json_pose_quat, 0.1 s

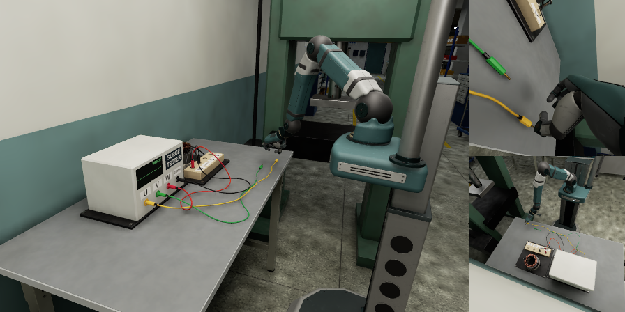R 523 -320 57, 4 -46 -89, 99 -9 9, 14, tips 17 27 106, 17 68 108, 6 44 74. Base. Camera -16 1090 572, 45 -83 -34, -87 -49 2
{"arm": {"position": [0.523, -0.320, 0.057], "rotation": [0.187, 0.724, 0.648, -0.143], "gripper": 0.014, "thumb": [0.017, 0.027, 0.106], "index": [0.017, 0.068, 0.108], "middle": [0.006, 0.044, 0.074]}, "base": [0.000, 0.000, 0.000]}

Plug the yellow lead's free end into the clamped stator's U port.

{"arm": {"position": [0.504, -0.340, 0.045], "rotation": [0.192, 0.697, 0.665, -0.188]}}
